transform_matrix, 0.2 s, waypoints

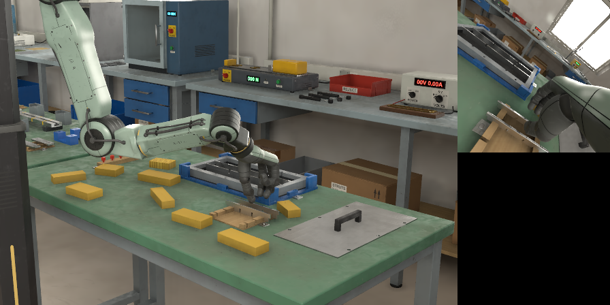R 501 -289 58, 9 3 -100, 97 22 9, 26, tips 20 34 148, 30 79 150, 8 79 149, -13 49 80. Base. Camera -472 -1691 624, 51 82 -26, 85 -53 0
matrix: -0.222 0.971 0.091 0.501 0.975 0.220 0.025 -0.289 0.004 0.095 -0.995 0.058; gripper: 0.026; thumb: 0.020 0.034 0.148; index: 0.030 0.079 0.150; middle: 0.008 0.079 0.149; ring: -0.013 0.049 0.080
base: 0.000 0.000 0.000

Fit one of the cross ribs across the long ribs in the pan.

matrix: -0.222 0.970 0.099 0.501 0.975 0.221 0.022 -0.290 -0.001 0.101 -0.995 0.056; ring: -0.014 0.049 0.079
